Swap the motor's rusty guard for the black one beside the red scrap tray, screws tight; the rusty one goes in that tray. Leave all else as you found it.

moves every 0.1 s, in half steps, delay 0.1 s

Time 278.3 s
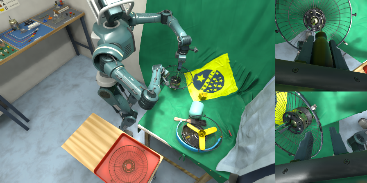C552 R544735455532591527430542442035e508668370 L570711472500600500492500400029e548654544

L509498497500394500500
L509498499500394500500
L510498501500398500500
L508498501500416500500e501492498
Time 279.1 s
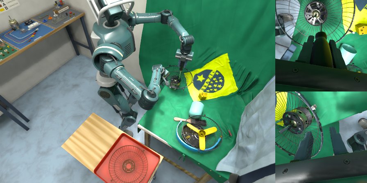C552 R544735455533591527430542442035e508668370 L574710472500600500593500463029e548653542

hold
L499508502
L499516504
L499518502
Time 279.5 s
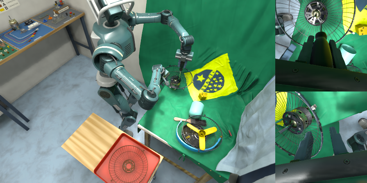C552 R544735455532591527430542442035e508668370 L574711472500600500593500463029e548653542

L500516500
L500514500
L500512500500504500500
L500512500500536500500
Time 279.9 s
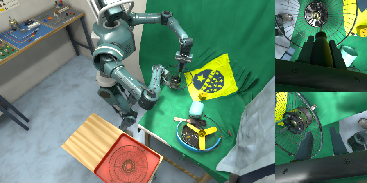C552 R544735455532591527430542442035e508668370 L574715472500600500593500463029e548655542

L500512500500572500500
L500508500500596500500
L500508500500612500500
L499508502500618500500
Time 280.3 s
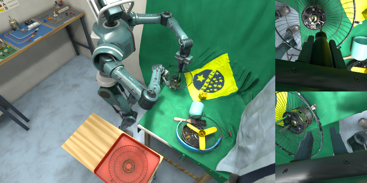C552 R544734455533591527430542442035e508668370 L574716472501600500566500425029e548656542

L499508502500618500500
L499508502500620500500
L500508500500620500500
L500508500500618500500
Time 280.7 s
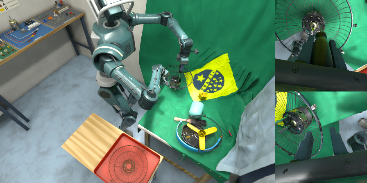C552 R544735455533591527430542442035e508668370 L574716472501600500483500401029e548656542

L500508500500618500500
L499508502500620500500
L499508502500620500500
L502508501500618500500
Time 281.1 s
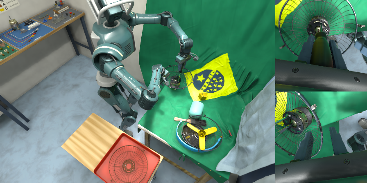C552 R544735455533591527430542442035e508668370 L574716472500600500413500452029e548656542

L502508501500618500500
L500508500500620500500
L500508500500620500500
L500508500500618500500
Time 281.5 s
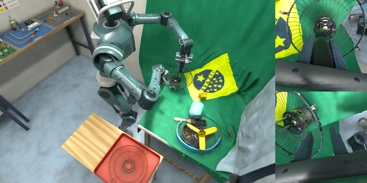C552 R544735455533591527430542442035e508668370 L574716472500600500408500538029e548656542

L499506502500618500500
L499506502500620500500
L500506500500620500500e499492502
L500506500500618500500
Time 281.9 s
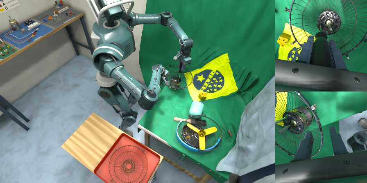C552 R544735455533591527430542442035e508668370 L574716472500600500472500596029e548656542

L500506500500618500500
L500506500500614500500
L499504502500602500500
L497504501500562500500
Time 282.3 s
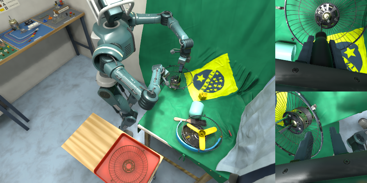C552 R544734455533591527430542442035e508669370 L574716472500600500557500582029e548655542

L498504499500522500500
L500504500
hold
L500504500500492500500
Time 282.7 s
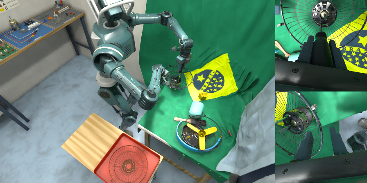C552 R544735455533591527430542442035e508669370 L574716472500600500577500564029e548655542

L500498500500462500500
L500492500500428500500
L500490500500402500500
L500494500500388500500
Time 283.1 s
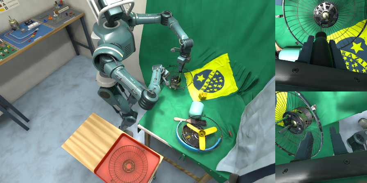C552 R544735455532591527430542442035e508669370 L574716472500600500556500583029e548655542

L500498500499384502500
L500500500499382502500
L500500500502382501500
L500500500502382501500
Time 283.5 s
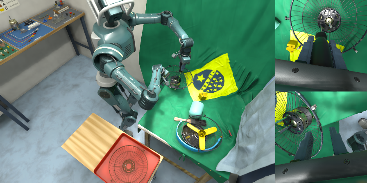C552 R544735455532591527430542442035e508669370 L574715472500600500474500596029e548655542

L500500500500382500500
L499500502500382500500
L499498502499382502500
L500498500499382502500
